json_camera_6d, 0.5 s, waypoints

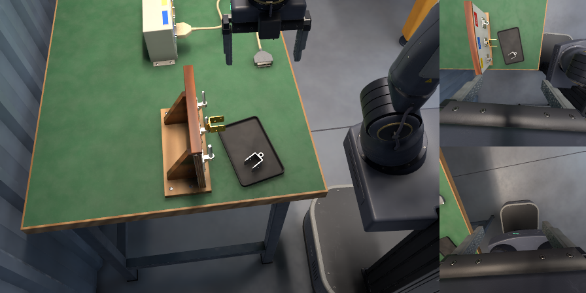R 490 -406 901, 4 52 85, 100 -5 -1, 110. L 77 -162 681, 4 52 85, 100 -5 -1, 110. Camera 1682, -4 -52 -85
{"right": {"position": [0.490, -0.406, 0.901], "rotation": [-0.041, -0.854, 0.520, 0.999, -0.053, -0.009], "gripper": 0.110}, "left": {"position": [0.077, -0.162, 0.681], "rotation": [-0.041, -0.853, 0.519, 0.999, -0.054, -0.010], "gripper": 0.110}}

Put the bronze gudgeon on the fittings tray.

{"right": {"position": [0.490, -0.406, 0.901], "rotation": [-0.041, -0.854, 0.520, 0.999, -0.053, -0.009], "gripper": 0.110}, "left": {"position": [0.072, -0.156, 0.697], "rotation": [-0.160, -0.841, 0.517, 0.987, -0.152, 0.058], "gripper": 0.070}}
